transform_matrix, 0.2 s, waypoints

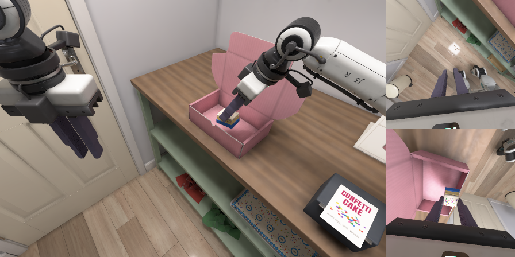R 563 -109 985, 27 32 -91, -75 66 1, 43. L 378 219 1038, 0 0 -100, 0 -100 0, 22. Base. Head 0 46. Camera 151 0 1340, 70 0 -72, 0 -100 0
right matrix: -0.605 -0.750 0.267 0.563 -0.681 0.661 0.315 -0.109 -0.413 0.009 -0.911 0.985; gripper: 0.043
left matrix: 1.000 -0.002 -0.002 0.378 -0.002 -1.000 0.002 0.219 -0.002 -0.002 -1.000 1.038; gripper: 0.022
base: 0.000 0.000 0.000
head: 0.000 0.801

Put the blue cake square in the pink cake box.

right matrix: -0.655 -0.689 0.309 0.622 -0.626 0.724 0.290 -0.077 -0.424 -0.003 -0.906 0.986; gripper: 0.041
left matrix: 1.000 -0.002 -0.003 0.378 -0.002 -1.000 0.000 0.219 -0.003 0.000 -1.000 1.038
